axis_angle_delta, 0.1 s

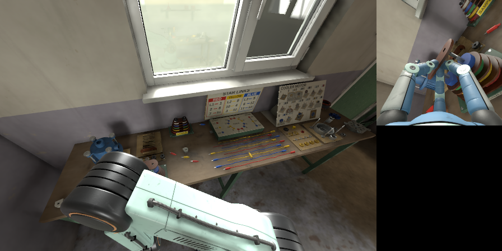R 374 239 852, 98 -21 1, 2 1 -100, 0, tips 0 -10 146, 5 5 146, -5 5 145. Base. Head -26 46. Camera 51 175 1428, 63 -30 -72, -44 -90 0

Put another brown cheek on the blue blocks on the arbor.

position: 0.0 0.0 -0.6; rotation: 0.90 -0.43 0.02 0.5; gripper: 3.5; thumb: 0.0 2.8 -2.0; index: -3.1 -2.0 -3.1; middle: 3.1 -2.0 -3.0
base: 0.0 0.0 0.0
